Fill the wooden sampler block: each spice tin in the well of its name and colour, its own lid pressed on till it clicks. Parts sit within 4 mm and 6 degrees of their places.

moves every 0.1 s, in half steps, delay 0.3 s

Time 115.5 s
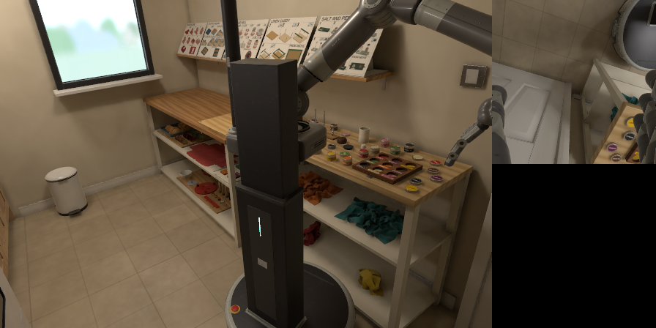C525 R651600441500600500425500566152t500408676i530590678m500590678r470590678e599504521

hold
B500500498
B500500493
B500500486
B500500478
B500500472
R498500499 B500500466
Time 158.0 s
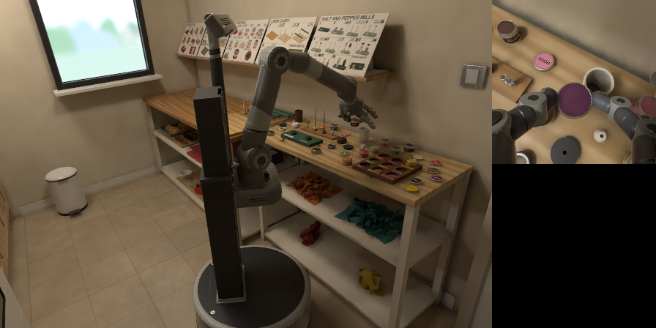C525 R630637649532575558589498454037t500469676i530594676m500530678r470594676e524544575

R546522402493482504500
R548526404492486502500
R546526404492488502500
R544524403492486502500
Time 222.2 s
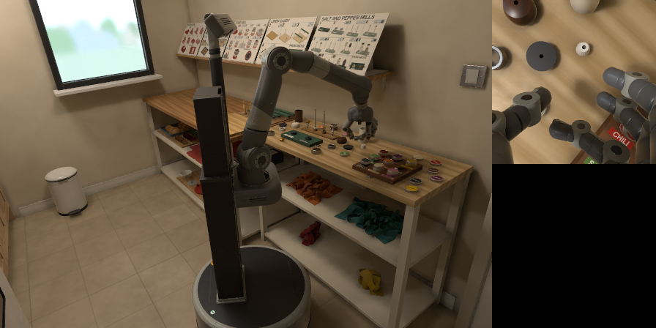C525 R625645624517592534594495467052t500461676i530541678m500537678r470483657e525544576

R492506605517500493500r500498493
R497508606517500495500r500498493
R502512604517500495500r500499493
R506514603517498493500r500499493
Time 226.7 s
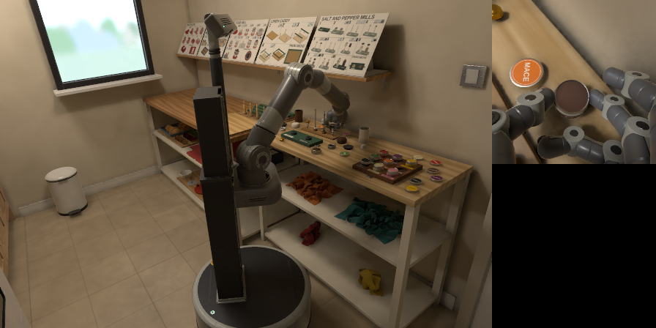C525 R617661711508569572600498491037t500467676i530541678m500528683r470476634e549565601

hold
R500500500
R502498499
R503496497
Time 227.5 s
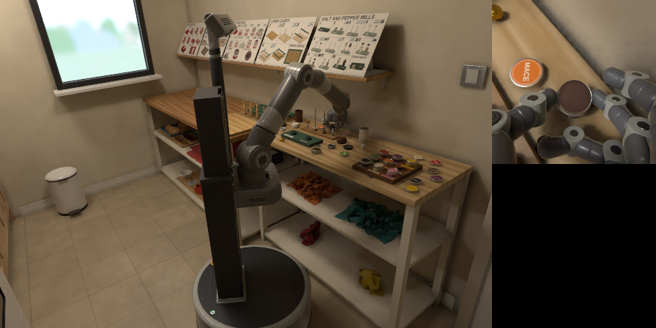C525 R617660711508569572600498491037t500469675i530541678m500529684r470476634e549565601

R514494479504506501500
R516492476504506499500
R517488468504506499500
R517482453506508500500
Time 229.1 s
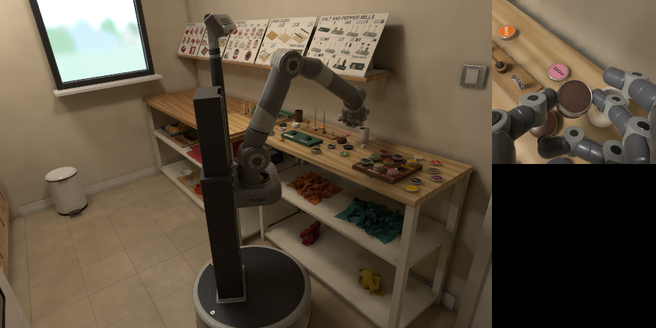C525 R631639654523565573596498472037t500469675i530541678m500530684r470476634e534547571

R553550425494492502500
R541556437496494501500
R529554449498496501500
R518544463498498501500
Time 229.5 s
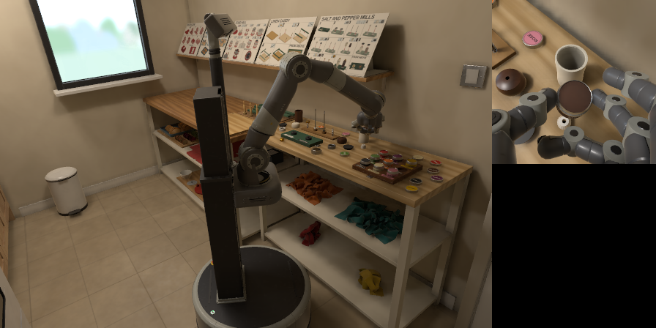C525 R641645637519567571597498476037t500469675i530541678m500530684r470476634e542550568

R515532474
R506524486498500499500
R501520496
R500514500
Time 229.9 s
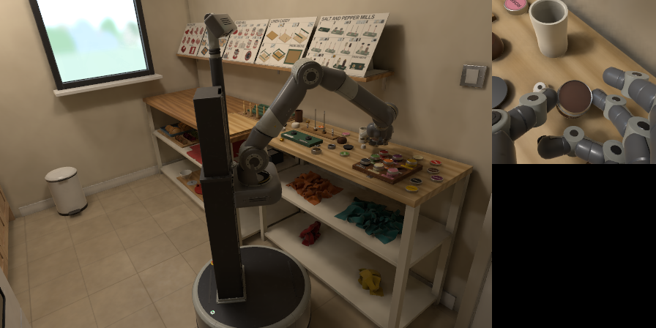C525 R648657627517569571598498479037t500469675i530541678m500530684r470476634e553557564

R500510500
R498506501
R499504502
hold
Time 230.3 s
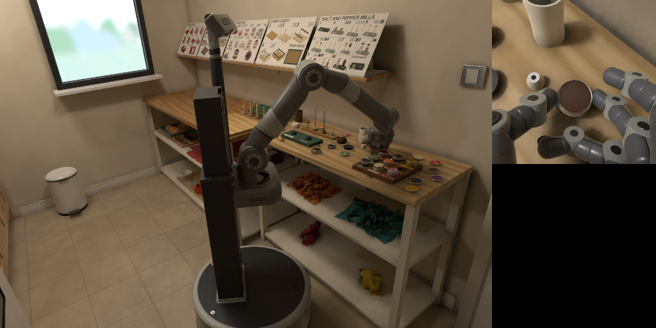C525 R648660626517569570598498479037t500469675i530541678m500530684r470476634e554558564

R500502500
hold
hold
Rt500482500m500513500
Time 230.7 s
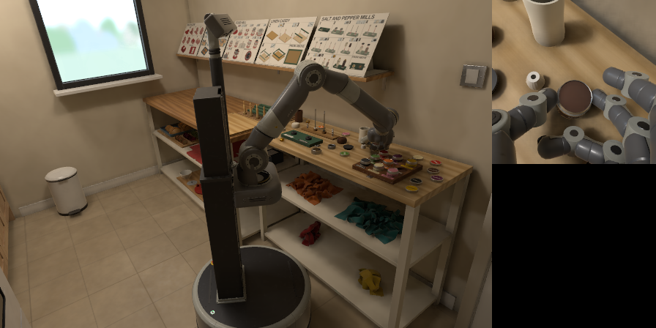C525 R648661626517569570598497479037t500469675i530541678m500530684r470476634e554558564

Rt500471498m500519500
Rt500470498m500520500
Rt500488500m500509498
Rt500505501m500500497
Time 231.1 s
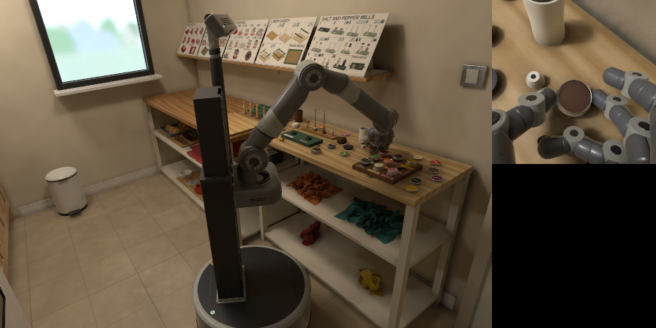C525 R648661626517569570598497479057t500458675i530541678m500538684r470476634e555559564

Rt500511502m500498497
Rt500510501m500497497
Rm500497497
hold
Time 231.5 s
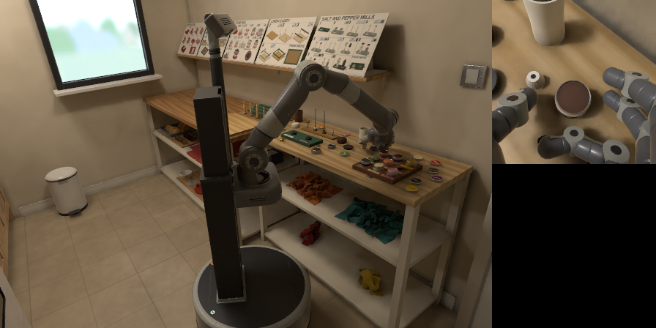C525 R648661626517569570598497479075t500447675i530541678m500546682r470476634e555559564

hold
R500494500
R500484500
R500472500
R500462500
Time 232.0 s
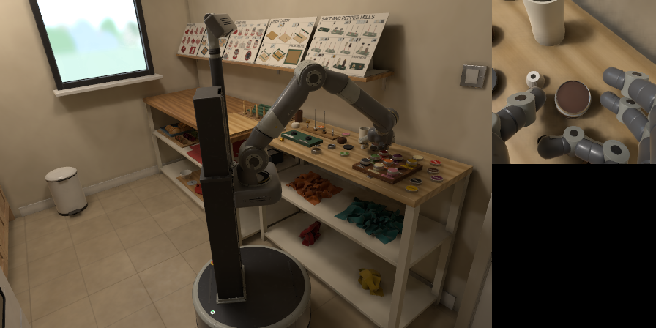C525 R648661626517569570598497479064t500455676i530541678m500542678r470476634e555559564

R500454500
R500452500
R500468500
hold
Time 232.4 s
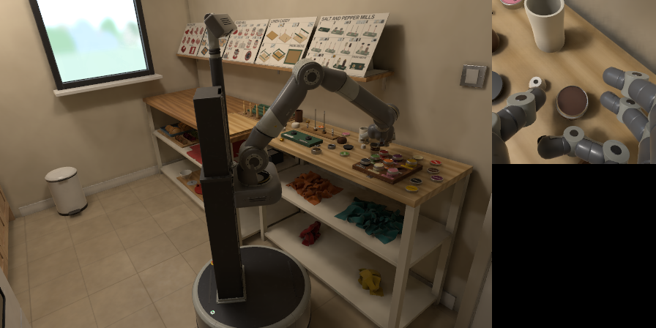C525 R648654626517569570598497479064t500455676i530541678m500542678r470476634e551556565

hold
hold
hold
R500492500t500502500i500567490m500496499r500554545
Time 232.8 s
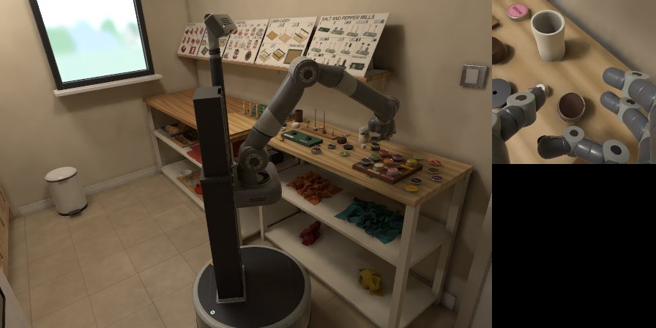C525 R648649626517569570598497479064t500455676i530541678m500542678r470476634e549555565

R500484500t500508499i500579482m500488498r500633534
R500482500494500502500t500503500i500569476m500495499r500641510
R500486500487500504500i500529483m500503500r500596479
R501494504480500504500t500498501i500511492m500506501
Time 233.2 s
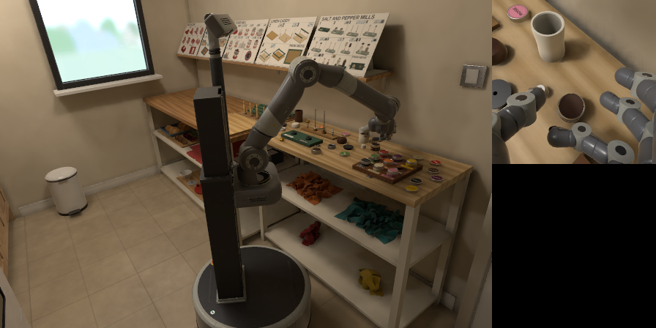C525 R648647626517569570598498479058t500457676i530594675m500538678r470526680e549554565

R499504504476498505500i500504497r500511491
R499512504475498506500t500499500
R501516504470500505500
R501516504472500504500
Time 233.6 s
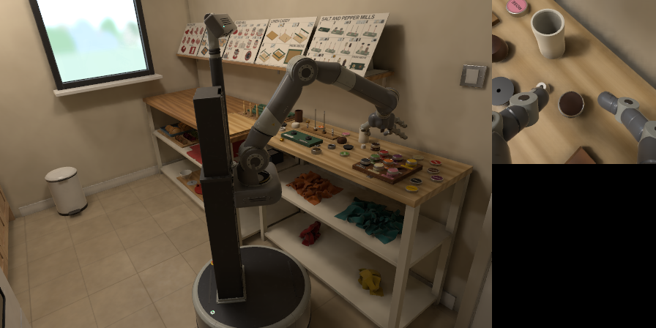C525 R648646626514579560598498479059t500457676i530624657m500540678r470622659e548554569

R501514504476500503500
R501514502480500504500
R501510502486500502500
R501506502
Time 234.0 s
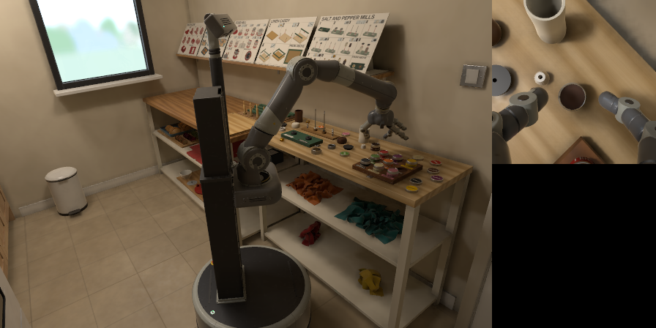C525 R648650627511590543598497480059t500457676i530625657m500540678r470625657e549556576

hold
R500500500498498501500
hold
R500500500500500500500
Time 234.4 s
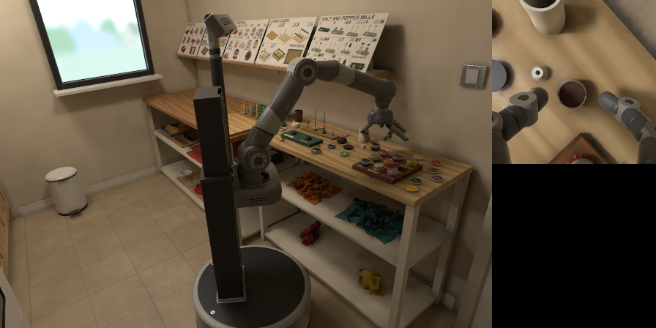C525 R648651627510592538598497480059t500457676i530625657m500540678r470625657e550557578

R500502500
R499512502
R499526504
R499532504
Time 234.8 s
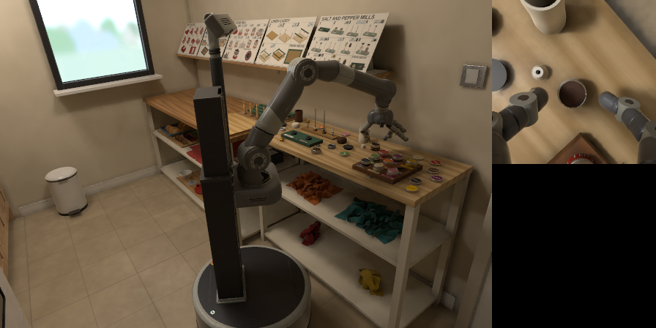C525 R648651627510592537598497481059t500457676i530625657m500540678r470625657e550557578

R500532500
R500526500
R500520500
hold
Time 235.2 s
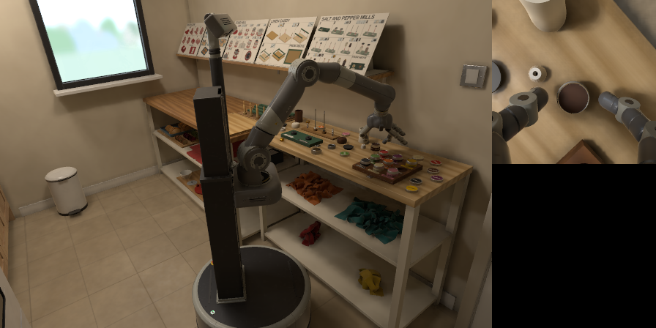C525 R648658628510592537598497481059t500457676i530625657m500540678r470625657e552558579

hold
R500500500
hold
hold
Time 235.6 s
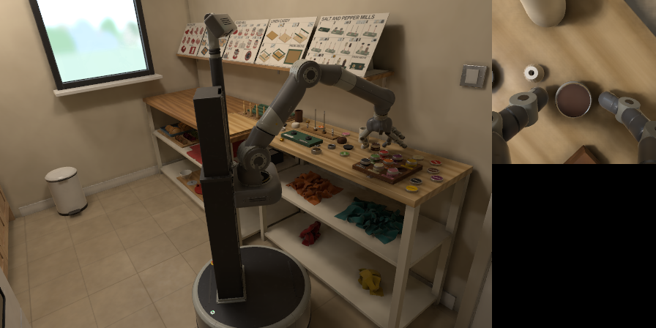C525 R648660628510592537598497481059t500457676i530625657m500540678r470625657e553559579

hold
Rt500508500m500492500
Rt500512500m500488500
Rt500508500m500494500
Rt500511498i500497503m500485496r500498501
Rt500524492i500494505m500465486r500495504
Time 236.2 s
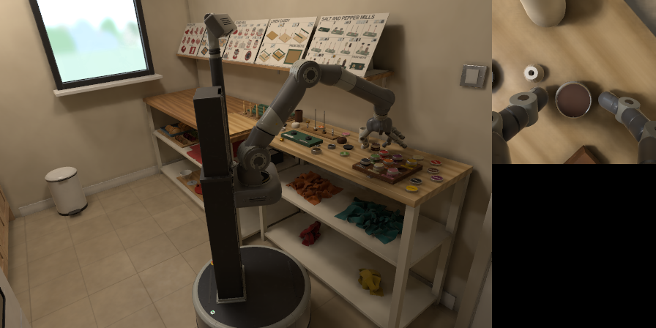C525 R648661628510592537598497481053t500460676i530625657m500536678r470625657e553559579

Rt500535485i500493506m500450474r500493506
R498494501t500533486i500492506m500453476r500492506
R500486500t500531488i500492506m500456479r500492506
R499474496t500529489i500492506m500458481r500492506
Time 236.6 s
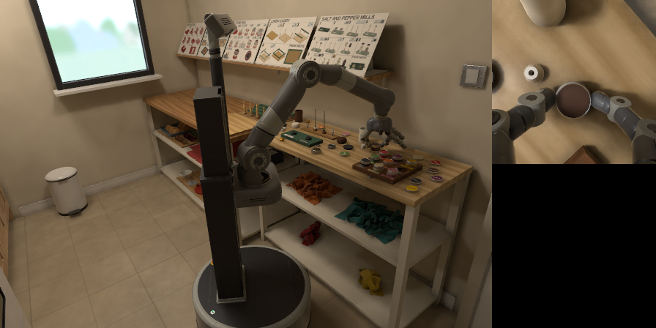C525 R648661628510592537598497481037t500468675i530621660m500528677r470621660e553559579

R500462492t500528490i500492505m500459482r500492505
R502452479498500501500t500527490i500492505m500460482r500492505
R504448459t500526491i500492505m500461483r500492505
R505458434496500501500i500492505m500462484r500492505
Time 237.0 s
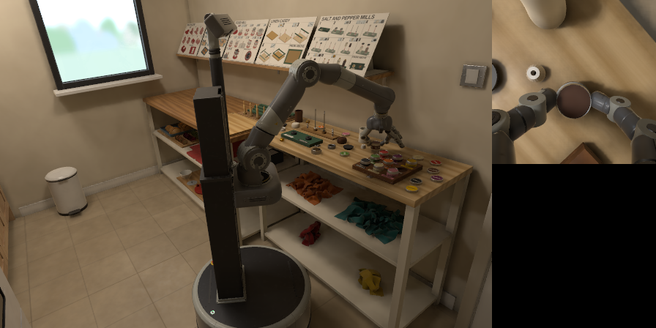C525 R648658627510592537598497481036t500469675i530613667m500528677r470613666e552558579

R506474408494500502500t500525491i500493504r500492505
R506488398494500502500
R507496393494500502500e501498477
R507498393494500502500
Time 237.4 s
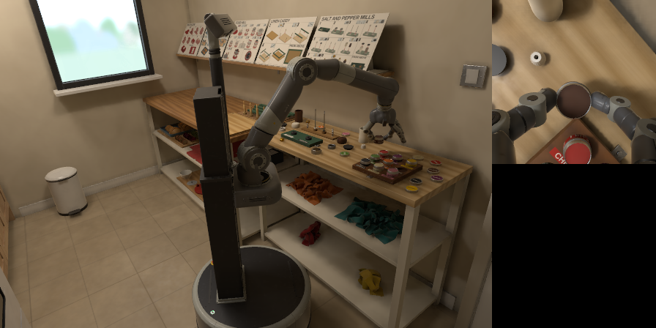C525 R649647616510593535598497481036t500469675i530602674m500528677r470602673e548555574

R507500393494500502500
R509502393494500502500i500499500m500463485r500500499
R508502395494500502500
R506508402494500502500i500498500r500499500
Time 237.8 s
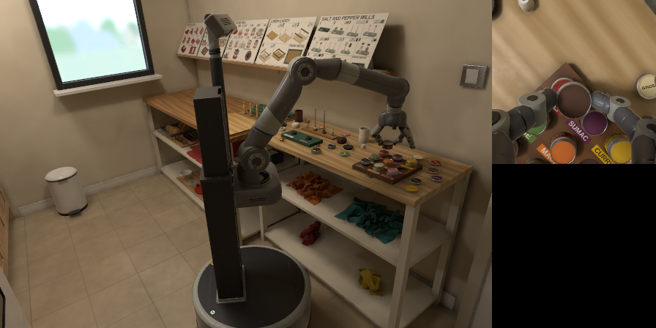C525 R650646595509595531598497481036t500469675i530599675m500528677r470598676e548555570

R505516415t500524492i500497501r500497501
R504524438496500501500
R502528464
R502524485
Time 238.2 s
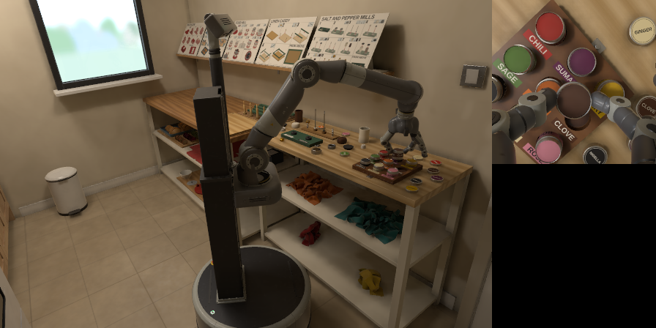C525 R652646572508596528598497481036t500469675i530597675m500529677r470597675e551556563

R500512494m500464485
hold
hold
hold
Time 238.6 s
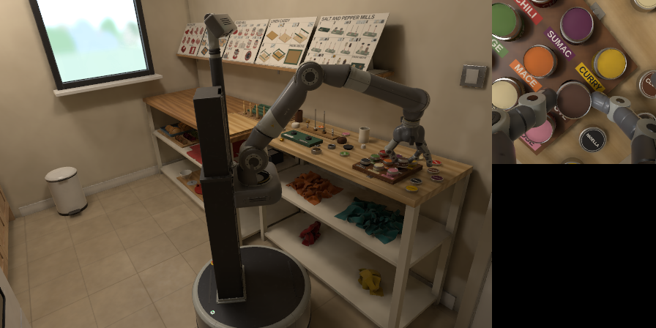C525 R653652562507596526598498481037t500469675i530595676m500528677r470595676e554558560

R501506502
R501512502
R501514502
R501510502
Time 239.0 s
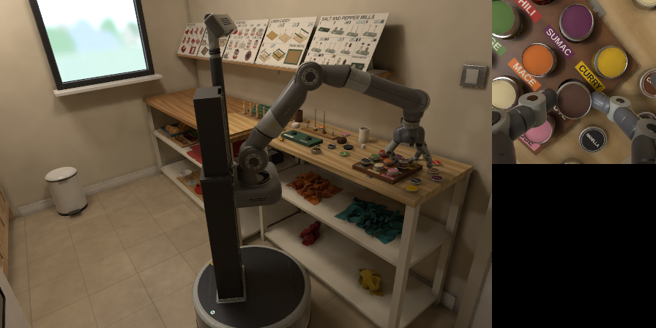C525 R653652562508596526598497481037t500469675i530595676m500528677r470595676e554558560

R499506502
R499504502
R501504502
R500506500
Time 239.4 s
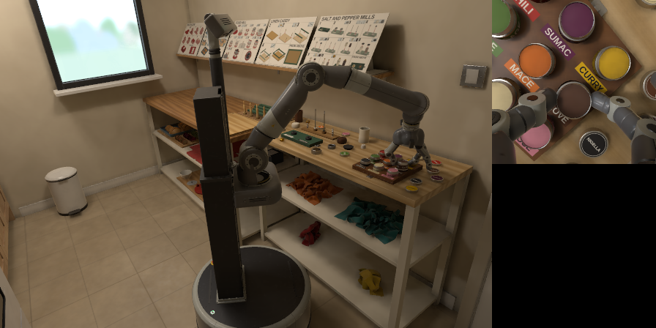C525 R653655563508596526598498481037t500469675i530595676m500528677r470595676e555558560

R499508498506500498500
R498514494511500497500
R498518494516500497500
R501512496516500497500
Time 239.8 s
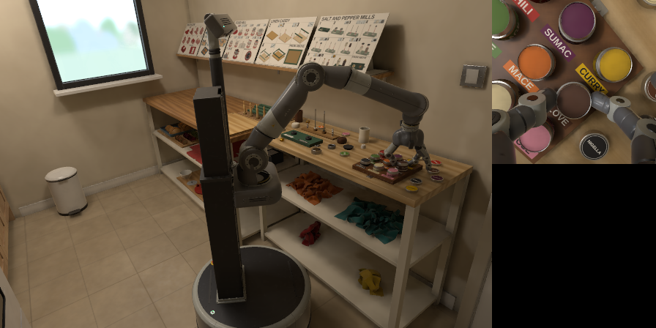C525 R653656563508596526598497481037t500469675i530595676m500528677r470595676e555559560

hold
R499504498504500499500
R499504498
hold
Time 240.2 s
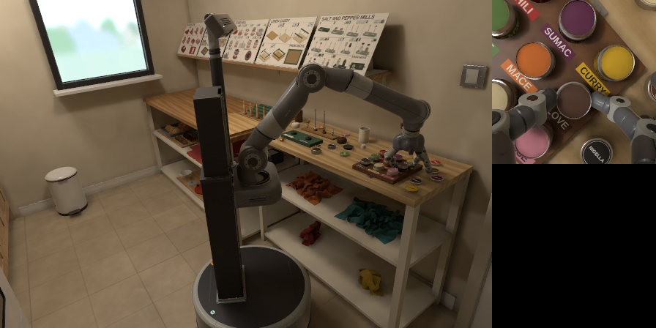C525 R652658562510593537598497481037t500469675i530595676m500528677r470595676e555559556

Rt500518494m500473490
Rt500506499m500490498
Rt500499500m500501500
Rt500498500m500502500
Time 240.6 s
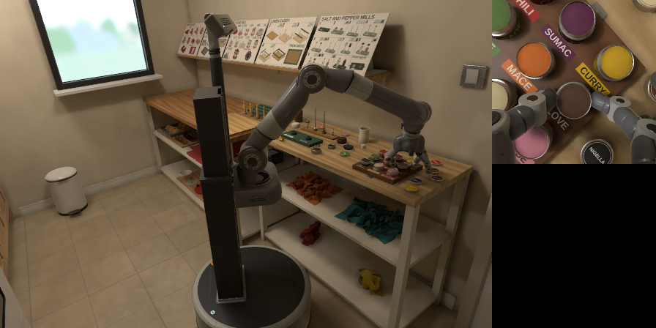C525 R652658562510592538598497481037t500469675i530595676m500529677r470595676e555559555

Rt500496500m500502499
Rt500495500m500502499
Rt500489501i500514492m500508500r500514493
Rt500487502i500517491m500508501r500517491
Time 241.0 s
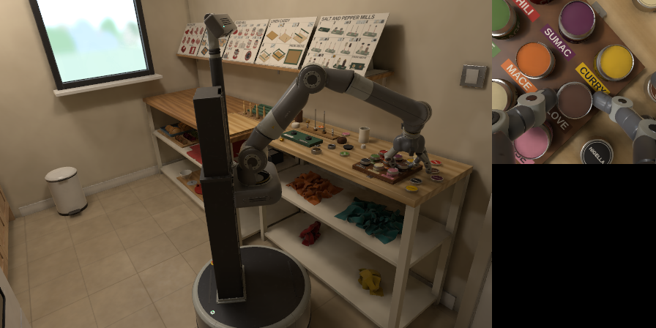C525 R652658562510592538598497481041t500468675i530595676m500532678r470595676e555559555

Rt500486502i500517490r500517490
Rt500487501i500515490r500516489
Rt500489501i500513490r500514490
R499504502i500510492r500510492
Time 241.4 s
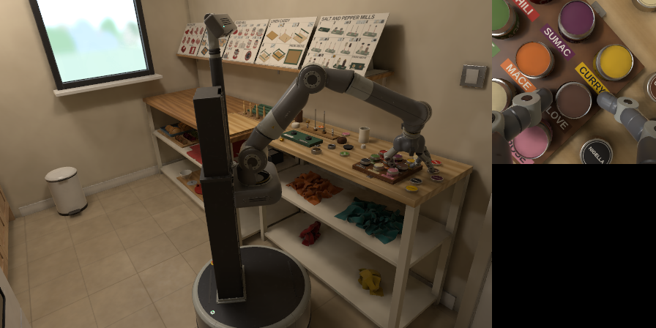C525 R653658562510592538598497481055t500461675i530609669m500539678r470608670e555559555

R499502502
R498494501r500502498
R498484501t500498501r500503497
R495470497t500504500
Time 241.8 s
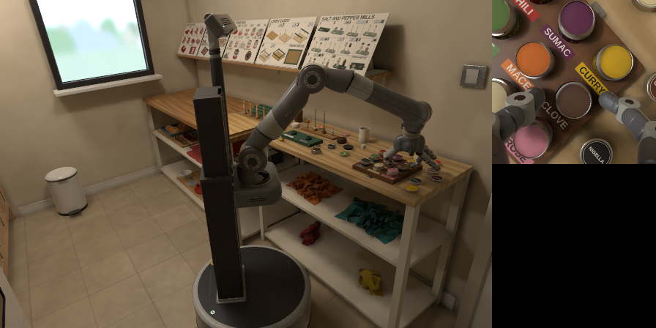C525 R653658562510592538598497481065t500452676i530623658m500540678r470622659e555559555

R487462491t500507500r500504496
R470460476
R450464465
R432476454
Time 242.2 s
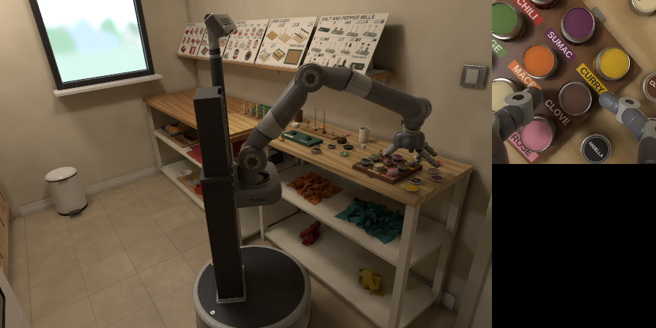C525 R652654561510592537598497481065t500452676i530624657m500540678r470622660e554558555

R424488448
R429496451
R437500459
R453500468
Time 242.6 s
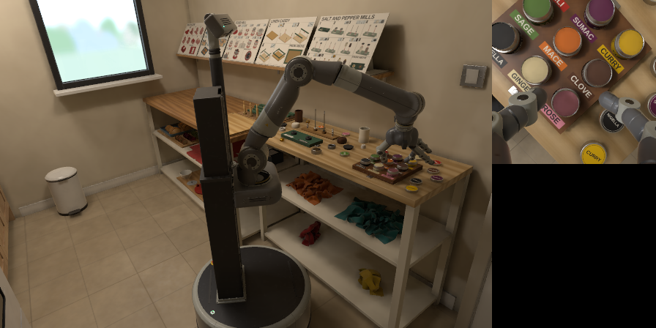C525 R639647553511592537598496481061t500456676i530624657m500540678r470622659e544552554

R466500477
R484502488
R495500497
hold
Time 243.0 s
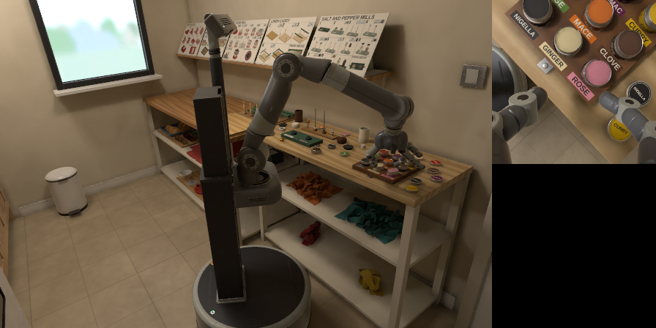C525 R626647544511592538598497481061t500456676i530624657m500540678r470622659e533547552

hold
Rt500506501i500496504m500499501r500499500
Rt500524504i500471520m500493505r500476517
Rt500551501i500430533m500484509r500439530
Rt500571489i500406527m500477509r500415526
